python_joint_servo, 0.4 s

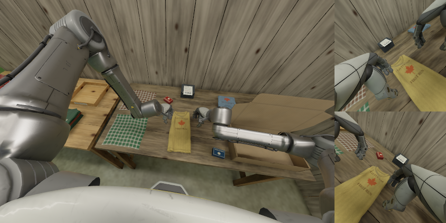R joints 43 53 -76 123 19 -62 81, 550 -115 130, -3 14 -99, 97 24 0, 52, tips 13 17 134, 25 85 135, 7 85 136, -11 85 131. L joints 98 36 -143 117 -1 -44 155, 547 65 131, -3 -14 -99, -98 22 0, 52, tips 13 -17 134, 25 -85 135, 7 -85 135, -12 -86 131. Torso joints 841. Base. Head 9 52. Camera 131 10 733, 61 9 -79, 15 -99 0
right.servo_j([0.759, 0.916, -1.320, 2.146, 0.325, -1.077, 1.411])
right.gripper.move(0.052)
right.move_thumb(0.013, 0.017, 0.134)
right.move_index(0.025, 0.085, 0.135)
right.move_middle(0.007, 0.085, 0.136)
right.move_ring(-0.011, 0.085, 0.131)
left.servo_j([1.712, 0.628, -2.494, 2.050, -0.023, -0.774, 2.699])
left.gripper.move(0.052)
left.move_thumb(0.013, -0.017, 0.134)
left.move_index(0.025, -0.085, 0.135)
left.move_middle(0.007, -0.085, 0.135)
left.move_ring(-0.012, -0.086, 0.131)
torso.move(0.841)
base.move(0.000, 0.000, 0.000)
head.move(0.150, 0.900)

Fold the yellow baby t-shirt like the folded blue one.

right.servo_j([0.737, 0.854, -1.339, 2.097, 0.275, -1.080, 1.424])
right.gripper.move(0.053)
right.move_thumb(0.013, 0.016, 0.134)
right.move_index(0.025, 0.086, 0.135)
right.move_middle(0.007, 0.086, 0.136)
right.move_ring(-0.011, 0.086, 0.131)
left.servo_j([1.607, 0.619, -2.397, 2.015, 0.034, -0.822, 2.585])
left.gripper.move(0.053)
left.move_thumb(0.013, -0.016, 0.134)
left.move_middle(0.007, -0.086, 0.135)
